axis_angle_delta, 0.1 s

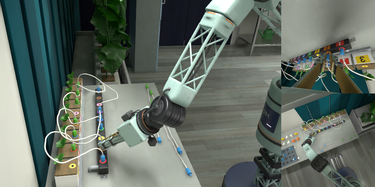R 983 207 893, 55 -46 -69, 64 77 0, 15. Base. Camera 1007 1041 1583, -16 -86 -49, -99 16 4

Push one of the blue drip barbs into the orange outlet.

position: -0.1 0.0 -1.0; rotation: 0.67 -0.04 0.74 0.2; gripper: 0.0
base: 0.0 0.0 0.0
